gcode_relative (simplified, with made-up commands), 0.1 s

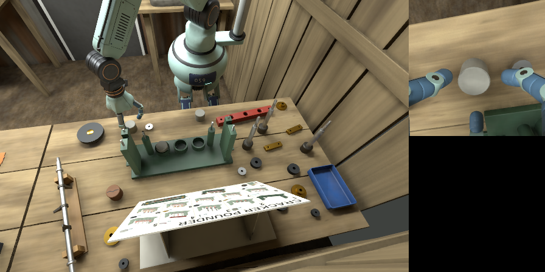R 335 -356 67, 0 1 -100, 63 78 1, 63, tips 0 -40 147, 34 20 147, -35 19 147. Base. Camera 872 -172 685, -55 13 -82, 18 98 4

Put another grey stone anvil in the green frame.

G91 G1 X0.0 Y0.0 Z0.0 A0.0 B0.0 C0.0 S63.7
